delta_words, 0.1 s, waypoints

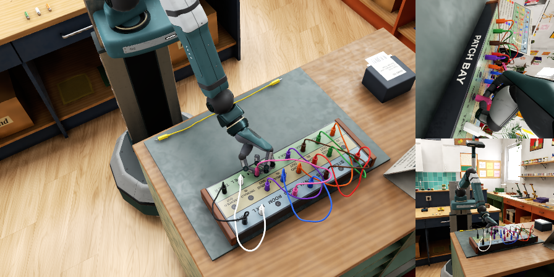R 61 1069 627, -9 67 -74, 99 0 -12, 1, tips 18 35 106, 18 56 108, 7 44 64. Base. Camera 1147, -6 81 58, 100 7 0

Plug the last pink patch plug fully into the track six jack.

R up 4 tipaway 0 open 5t499497502i499507500m500499507 B500500500
